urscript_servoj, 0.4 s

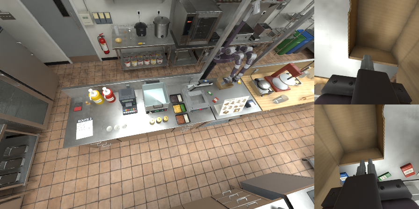R joints -16 53 20 88 -22 21 -57, 453 -109 112, 1 -14 -99, 100 6 0, 11. L joints -15 58 17 90 -24 19 -48, 446 113 92, 0 14 -99, -100 -6 0, 0. Torso joints 947. Base. Camera 1306 -1551 1540, -41 14 -90, 21 98 6
servoj([-0.2768, 0.9225, 0.3547, 1.5444, -0.3869, 0.3747, -0.9862]) # right
rq_move(226) # right
servoj([-0.2704, 1.0059, 0.2953, 1.5727, -0.4193, 0.3370, -0.8367]) # left
rq_move(255) # left
set_torso([0.947])
set_base([0.000, 0.000, 0.0000])

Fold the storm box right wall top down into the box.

servoj([-0.2784, 0.9266, 0.3518, 1.5401, -0.3817, 0.3786, -0.9901]) # right
rq_move(249) # right
servoj([-0.2665, 1.0204, 0.2971, 1.5613, -0.4232, 0.3271, -0.8374]) # left
set_base([0.000, 0.000, 0.0003])
